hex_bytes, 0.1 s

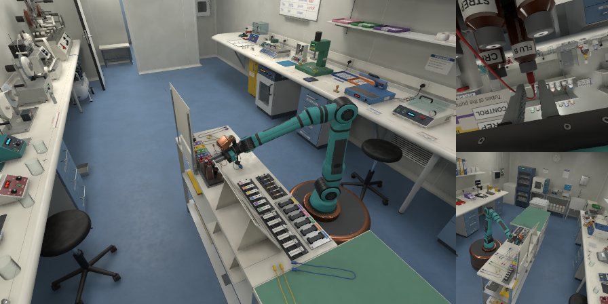R -90 839 1071, -89 22 -40, 41 -1 -91, 21. Camera 981, 0 59 81, 100 1 0

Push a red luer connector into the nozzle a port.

7F67867487C38767F1D02
